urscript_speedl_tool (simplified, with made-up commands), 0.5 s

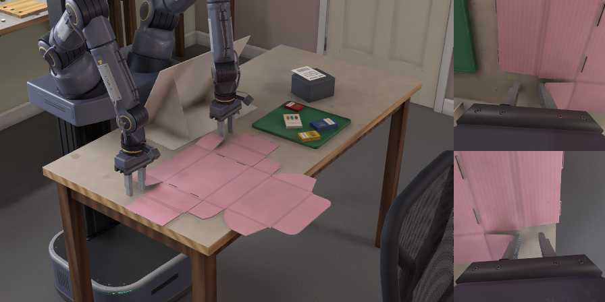R -264 1073 1662, -3 100 -3, -62 -4 -79, 38. L -4 1074 1999, 2 100 4, -61 4 -79, 39. Base. Camera 1897, 0 50 87, 100 0 0

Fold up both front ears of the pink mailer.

right: speedl(in_tool([0.000, -0.070, -0.075, 0.00, 0.00, 0.00]), a=5)
right: rq_move(163)
left: speedl(in_tool([-0.001, 0.069, -0.075, 0.00, 0.00, 0.00]), a=5)
left: rq_move(162)
set_base([0.000, 0.000, 0.000])
